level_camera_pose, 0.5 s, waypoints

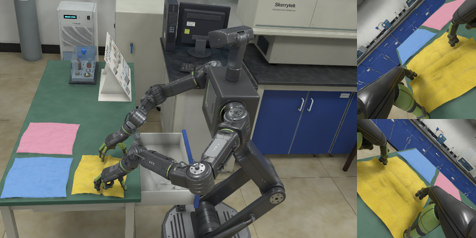R -196 1090 1309, 0 100 0, -97 0 -25, 89, tips 15 -6 124, 24 99 125, 6 98 125, -10 40 66, -21 39 59. L -179 1093 1118, 0 100 0, 100 0 1, 96, tips 15 10 124, 23 -103 125, 6 -100 126, -10 -40 66, -22 -39 60. Base. Camera 1918, 5 55 84, 100 -9 0
R451772577500600500403500475089t500500500i500500500m500500500r500500500l500500500 L455773529500600500600500501096t500500500i500500500m500500500r500500500l500500500 B500500500

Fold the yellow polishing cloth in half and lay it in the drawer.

R454770577501600500403501477070t500511500i500490500m500491500r500499499 L457771529500600500600500498073t500486501i500513500m500508499
